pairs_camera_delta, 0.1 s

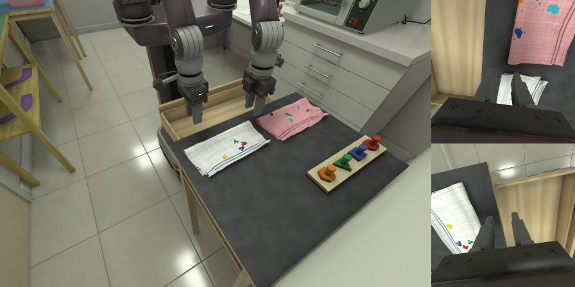R -68 -88 635, -1 67 74, -52 -64 57, 34. L 126 -120 665, -1 66 75, 51 65 -56, 35. Base. Camera 1256, 2 -67 -74

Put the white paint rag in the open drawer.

R: position x=-1 y=+41 z=-35 rotation rx=-0.9 ry=+0.3 rz=+0.1 | L: position x=-18 y=+23 z=-1 rotation rx=-2.2 ry=+0.6 rz=-0.7 | base forward=+0 left=+0 turn_left=+0.0
